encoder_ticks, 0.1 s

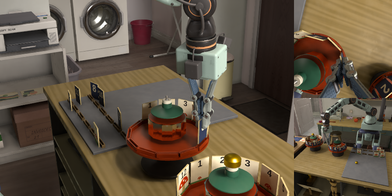R joints 45 57 16 57 -9 65 -67, 573 -383 160, 9 6 -99, 55 -83 0, 2. Torso joints 401. Base. Camera 119 -1088 582, 37 84 -40, 91 -42 -3
2565,2699,2233,2699,1951,2782,1290,2,401,0,0,2048

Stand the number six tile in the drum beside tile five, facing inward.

2565,2704,2233,2702,1951,2775,1289,0,401,0,0,2048
